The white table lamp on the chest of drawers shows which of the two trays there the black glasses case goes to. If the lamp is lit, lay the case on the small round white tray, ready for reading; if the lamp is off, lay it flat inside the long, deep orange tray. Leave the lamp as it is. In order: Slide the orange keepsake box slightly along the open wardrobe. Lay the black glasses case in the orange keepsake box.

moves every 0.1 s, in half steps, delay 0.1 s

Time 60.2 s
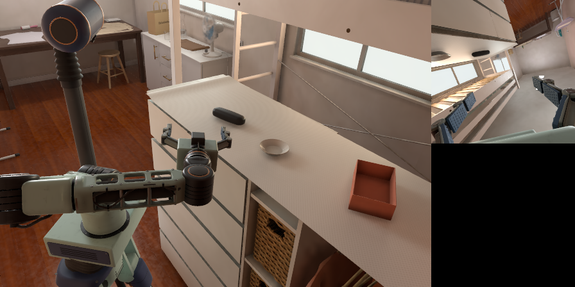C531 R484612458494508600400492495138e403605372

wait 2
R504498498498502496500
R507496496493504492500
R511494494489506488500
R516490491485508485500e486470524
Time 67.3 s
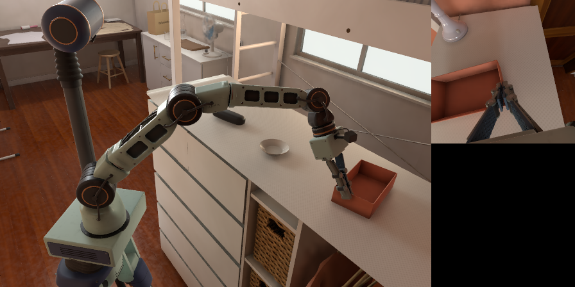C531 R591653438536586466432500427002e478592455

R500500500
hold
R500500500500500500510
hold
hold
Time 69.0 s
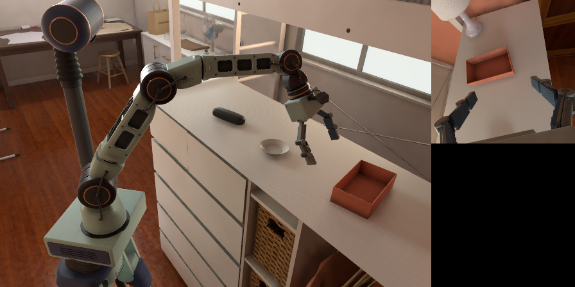C531 R577631462545587480435517426138e460579458

R449502594526490497500
R449502594526488502500
R449502594525488504500
R449502594524488507500
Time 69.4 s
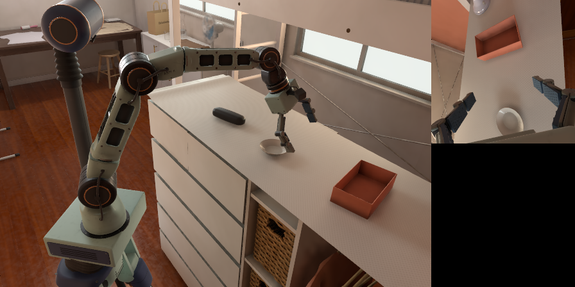C531 R567632480548587497440531426138e448572457

R447502595525488512500
R448502592523486517500
R449502594522486520500
R447502595521486522500
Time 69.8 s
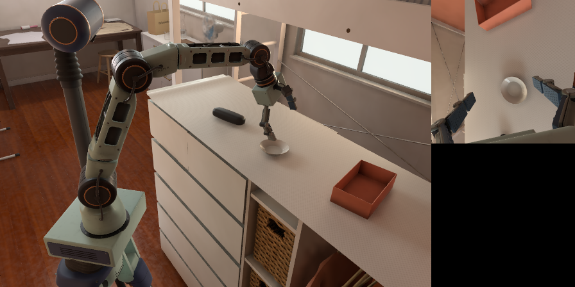C531 R554632503539590519444540427138e445571457

R447502595520486528500
R449502594516486530500
R449504594514488534500
R448506592512490534500
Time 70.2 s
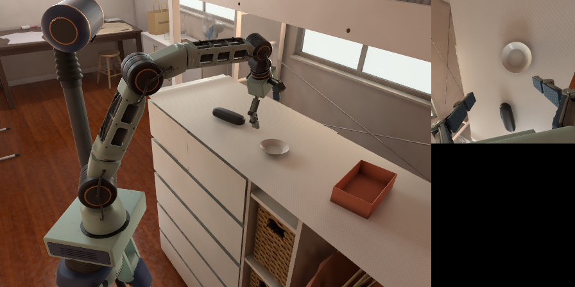C531 R542632525518592535443538427138e450573460

R447508591509490534500
R449508590506490536500
R449510590504492537500
R451514586503494535500
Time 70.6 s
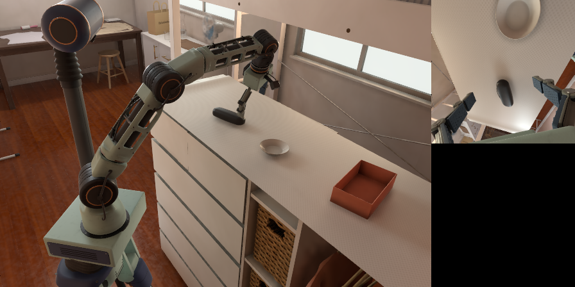C531 R531633544491591540440527425138e462582468

R454516578501496527500
R461518567501498518500
R471522552500498512500
R482522535499498507500
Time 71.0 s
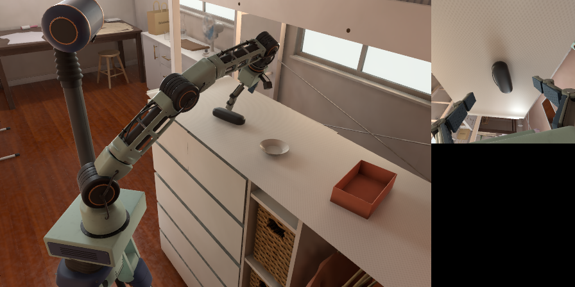C531 R522636560473588540438516424138e472595481

R492516518502500504500
hold
hold
hold
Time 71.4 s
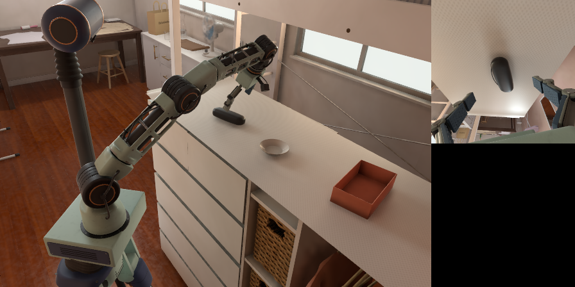C531 R520639564471587540437515423138e472597483

hold
hold
R499518507496500505460
R500540516492500507460
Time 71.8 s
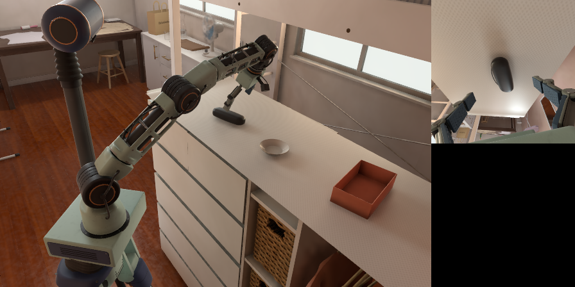C531 R520639564471587540437514423138e472597483

R498556522492500507460
R493558520492500507460
R490550515494500506464
R492544514494500506500
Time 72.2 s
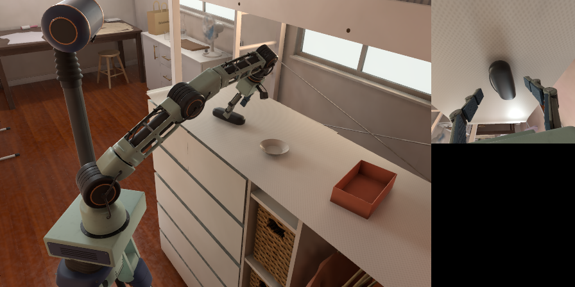C531 R519650568466587535437506423099e475605489

R491534509496500505500
R492526507496500502500
R496514502498500501500
hold
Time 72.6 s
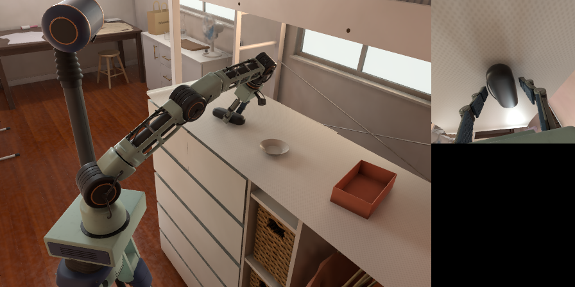C531 R518657570464587532437502423084e476608492

hold
R500498500500500500460
R500498500500500500460
R500500500500500500460
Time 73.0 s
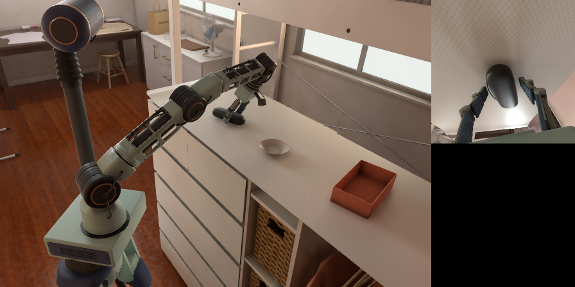C531 R518658570463587532437502423081e476608492

R500500500500500500460
R500500500500500500460
R500500500500500500490
R500500500500500500490
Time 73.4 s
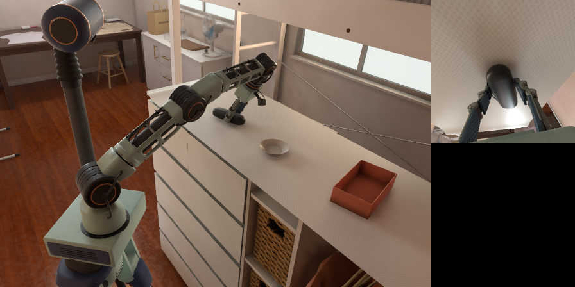C531 R518658570463587532437502423060e476608492

R500500500500500500490
R500500500500500500490
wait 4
R504476498504500498500
R508448493508502493500
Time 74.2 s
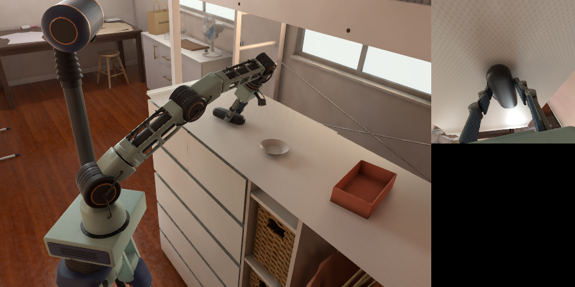C531 R518658570463587532437502423059e476608492

R517422481509506491500
R526414468507514492500
R541422450503524496500
R551440431498532501500
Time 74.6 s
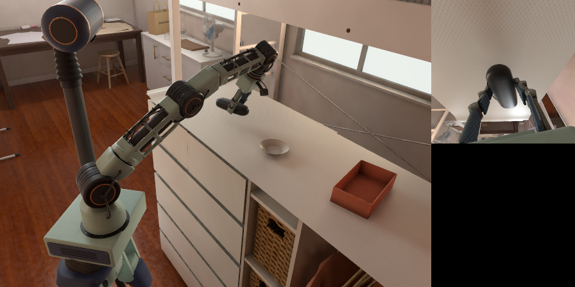C531 R521643566470588538433509426059e474602487

R558462418497534504500
R561482412496536505500
R563494411496536500500
R565500410498536496500
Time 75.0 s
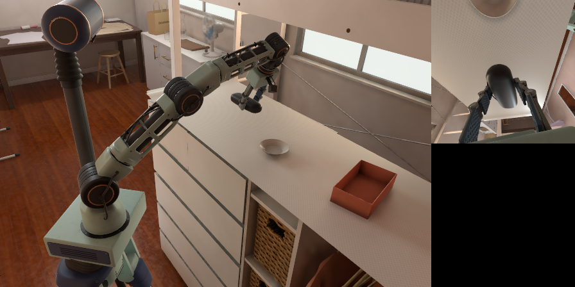C531 R533634549479588543416507446059e475596477

R563500411502536495500
R564500408501536493500
R562500409499536494500
R565500410501536493500
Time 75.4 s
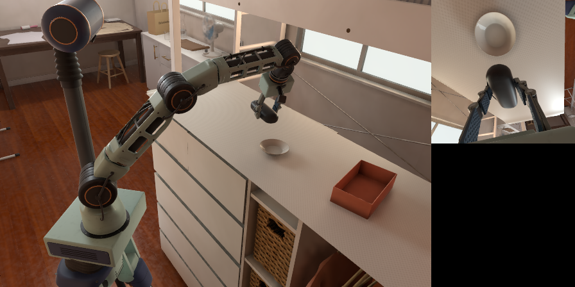C531 R547634529494588546405509470059e471588465

R565500410501536493500
R564500408502536495500
R563500411502536495500
R565500410501536493500
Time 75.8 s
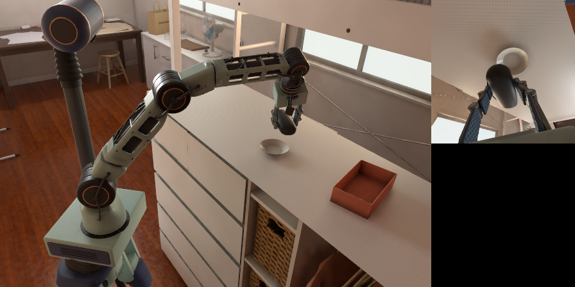C531 R559634512509588546401513494059e469584457

R565500410499536494500
R562500409499536494500
R562502409501536493500
R564500408501536493500
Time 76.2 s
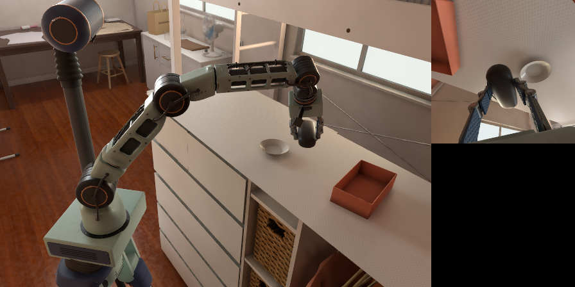C531 R575635489526587541405517525059e470585452

R563500411501536493500
R563504411501536493500
R563506411501536493500
R560506415502534495500
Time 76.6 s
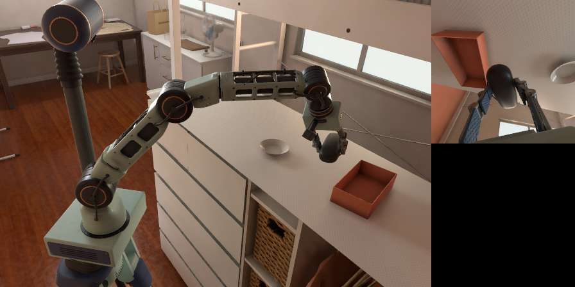C531 R589636469540586532416521550059e473588448

R554508425502524495500
R547510436500516496500
R536512449499510498500
R527512462499506498500
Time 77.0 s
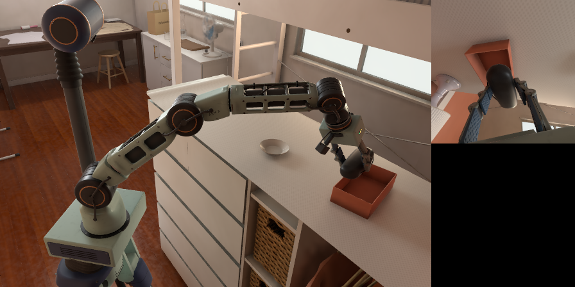C531 R601638451548584524428522565059e481595444

R515506478
hold
hold
hold
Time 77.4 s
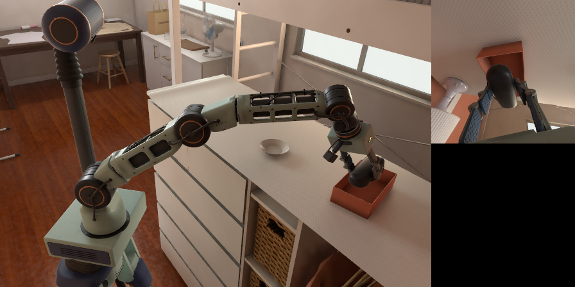C531 R604639446549584523430523567059e485600442

hold
hold
R503518501501500502500
R507538501
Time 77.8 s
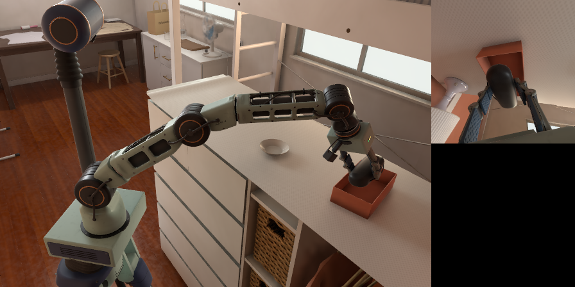C531 R604639446549584523430523567059e485600442

R511552499500500504500
R508550498500500504500
R505548497
R505546497
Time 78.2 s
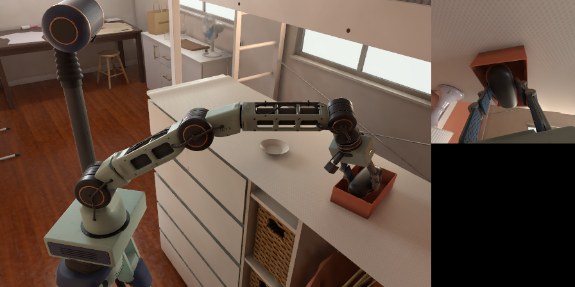C531 R606649446547585523429521567059e487603442

R505536497
R504526498
R500512500
hold
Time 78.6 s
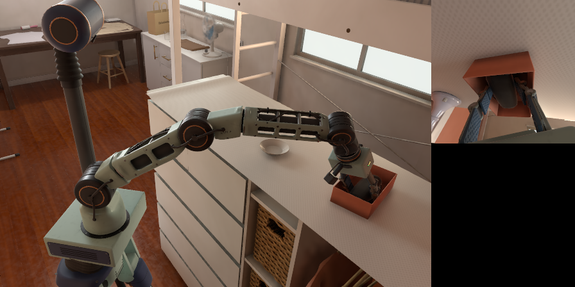C531 R607657445547585523429520567059e487603441

R500504500
hold
hold
R502504499498500501510
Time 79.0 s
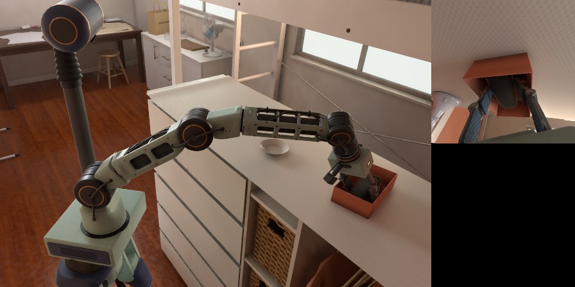C531 R607657445547585523429521567059e487603441

R502504499498500501507
hold
hold
R498500501
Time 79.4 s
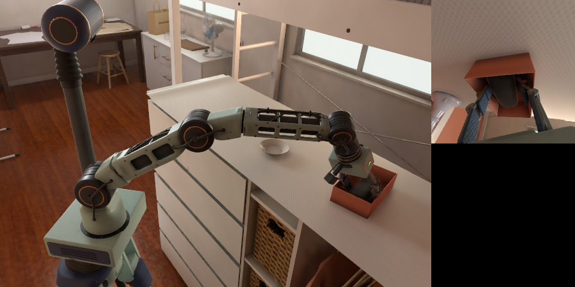C531 R607657445546586523429520567066e487604441

R492490498
R485472493
R477448487
R471436484
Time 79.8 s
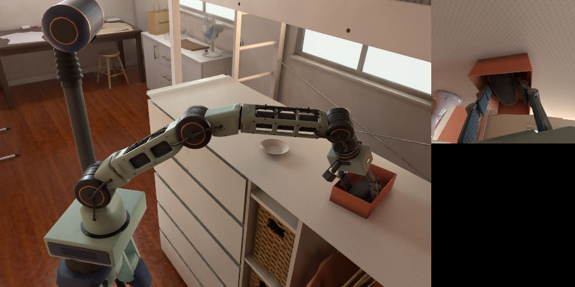C531 R605653444546586523429521567066e486601441

R471436484
R475440484500500500529
R479448486
R484460491
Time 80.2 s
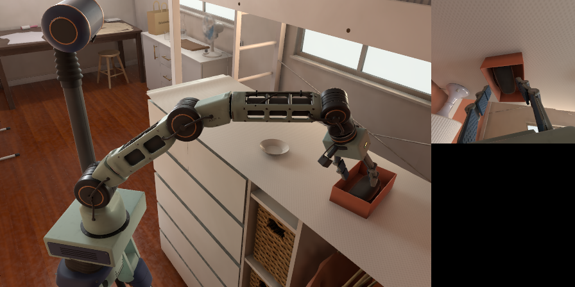C531 R599640441547585523429521567073e481595440

R493478495
hold
hold
hold
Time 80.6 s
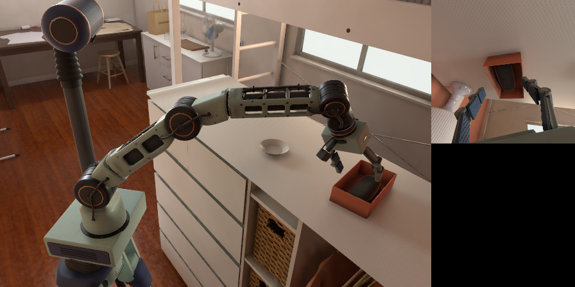C531 R597636440547586523429521567095e480594439

hold
hold
hold
hold
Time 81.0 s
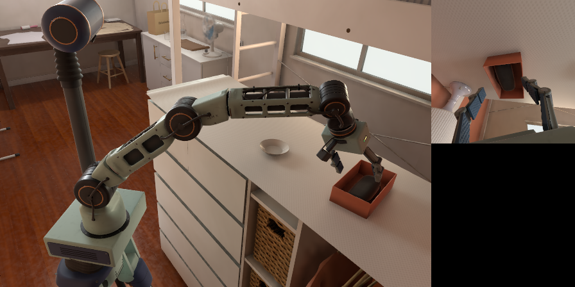C531 R597636440547586523429521567095e480595439

hold
hold
hold
hold
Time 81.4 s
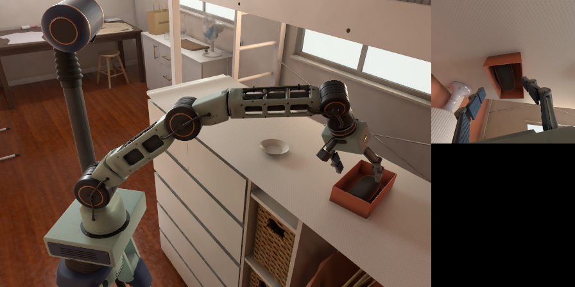C531 R597636440547586523429521567095e480595439

done
